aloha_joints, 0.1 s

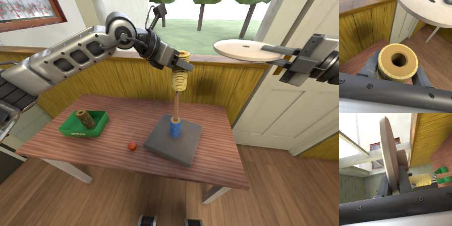R joints 67 84 -63 111 -14 20 14, 511 -259 492, 70 72 0, 0 0 -100, 14. L joints 84 35 -68 102 -98 50 8, 522 -22 449, 43 -75 -50, -87 -50 1, 57. Torso joints 425. Base. Head 3 44. Camera 122 5 601, 71 4 -70, 6 -100 0
[1.468, 0.604, -1.187, 1.781, -1.706, 0.865, 0.133, 0.52, 1.176, 1.465, -1.102, 1.929, -0.243, 0.356, 0.247, 0.13, 0.425, 0.000, 0.000, 0.000, 0.061, 0.775]

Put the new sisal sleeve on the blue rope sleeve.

[1.465, 0.614, -1.182, 1.773, -1.696, 0.866, 0.116, 0.47, 1.170, 1.465, -1.096, 1.930, -0.226, 0.353, 0.230, 0.00, 0.425, 0.000, 0.000, -0.001, 0.064, 0.773]
